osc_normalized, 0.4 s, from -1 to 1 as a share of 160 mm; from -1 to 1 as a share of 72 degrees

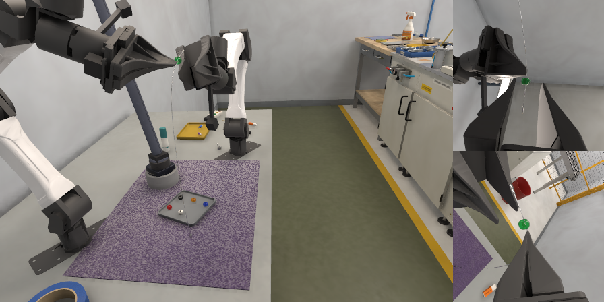R 267 -96 406, 64 64 -42, 54 1 84, 0. L 259 -47 374, 36 -80 47, 79 53 30, 34. Camera 718 -417 487, -64 63 -44, 73 68 -7

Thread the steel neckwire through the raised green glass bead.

[0.114, -0.111, -0.003, 0.003, -0.005, -0.050, 1.00, 0.000, 0.380, -0.224, 0.095, 0.134, 0.121, 0.09]
